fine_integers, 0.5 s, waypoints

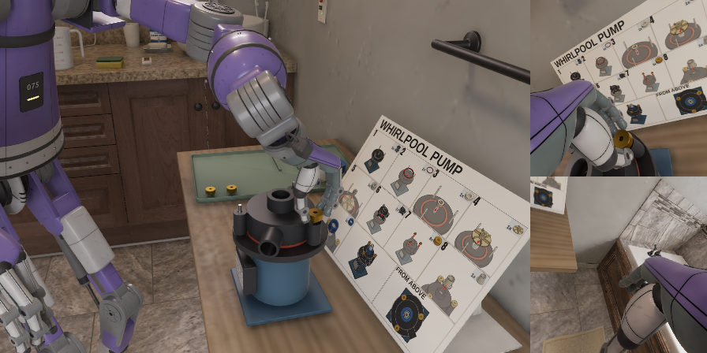R 392 -344 222, 0 0 -100, 100 0 0, 96, tips 15 -12 123, 21 106 124, 4 106 125, -13 107 122. L 610 44 206, 0 0 -100, -40 -92 0, 26, tips 15 -24 124, 24 -65 125, 6 -66 125, -10 -40 66. Base. Camera 828 -572 596, -40 80 -45, 89 45 1
39154,-34410,22199,22210,22211,-4,9600,1495,-1203,12307,2110,10564,12424,396,10632,12533,-1253,10668,12163,60984,4437,20607,30725,-6363,12,2636,1499,-2408,12407,2356,-6530,12509,621,-6559,12486,-991,-4039,6597,0,0,0

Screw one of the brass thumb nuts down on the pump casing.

39141,-34446,22170,22211,22218,5,9600,1492,-1200,12307,2112,10562,12425,393,10631,12533,-1256,10666,12164,61087,4381,20533,24712,-19421,20,335,1703,-4843,11725,2252,-5454,12253,573,-5488,12119,-989,-4001,6378,1,4,0
